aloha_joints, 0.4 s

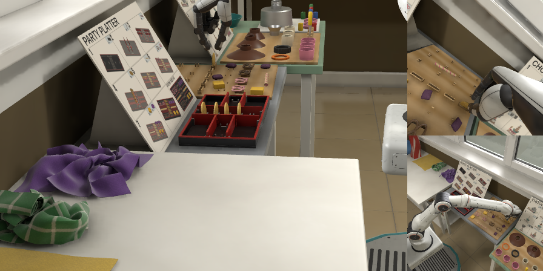R joints 35 35 74 20 55 -76, 712 -328 813, 0 0 -100, 99 13 0, 1, tips 21 50 176, 22 83 178, 9 62 106, -14 57 94, -30 56 84. Torso joints 316. Base. Camera 168 1582 1266, 27 -89 -35, -96 -28 -4
[0.614, 0.615, 1.293, 0.346, 0.957, -1.326, 0.01, 0.021, 0.050, 0.176, 0.022, 0.083, 0.178, 0.009, 0.062, 0.106, -0.014, 0.057, 0.094, -0.030, 0.056, 0.084, 0.316, 0.000, 0.000, 0.000]

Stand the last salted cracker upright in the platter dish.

[0.612, 0.625, 1.328, 0.383, 0.912, -1.346, 0.03, 0.021, 0.048, 0.176, 0.022, 0.085, 0.178, 0.009, 0.062, 0.105, -0.014, 0.057, 0.094, -0.030, 0.056, 0.084, 0.317, 0.000, 0.000, 0.000]
